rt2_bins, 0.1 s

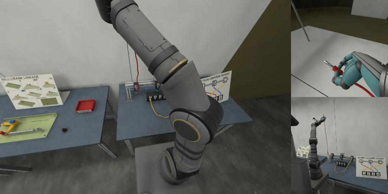R 485 111 881, 79 19 58, 23 -97 0, 3, tips 16 27 91, 16 48 92, 6 38 53. Base. Head -9 49. Camera 15 150 783, 65 -10 -75, -15 -99 0

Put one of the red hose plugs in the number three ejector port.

0 128 128 128 128 128 128 255 128 128 128 128 128 128 128 128 128 125 132 128 128 128
